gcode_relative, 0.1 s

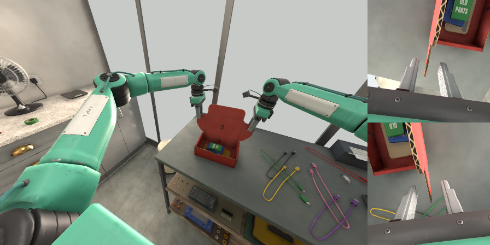R 735 -48 178, -1 17 -99, 100 2 0, 39. L 727 222 181, 0 -16 -99, -100 -2 0, 32. Base. Camera 137 39 547, 74 36 -57, 44 -90 0

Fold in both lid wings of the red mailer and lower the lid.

T1 G91 G1 X0.0 Y0.0 Z0.0 A0.0 B0.0 C0.0 S0.0
T2 G91 G1 X-1.0 Y-0.1 Z-1.0 A0.0 B0.0 C0.0 S0.0
